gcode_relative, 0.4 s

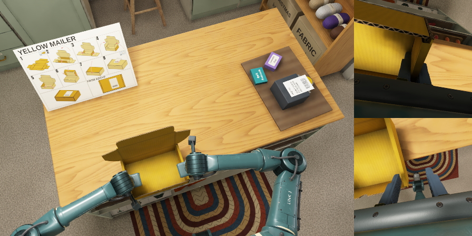R 398 -148 124, 17 -5 -98, -1 -100 5, 49. L 433 102 44, 18 2 -98, 2 100 3, 9. Base. Camera 204 -23 1139, 36 -12 -92, -32 -95 0

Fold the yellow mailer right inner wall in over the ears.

T1 G91 G1 X-6.7 Y-21.6 Z17.3 A0.2 B0.0 C-0.2 S49.4
T2 G91 G1 X3.1 Y-22.0 Z7.0 A-0.5 B-0.2 C-0.1 S0.0
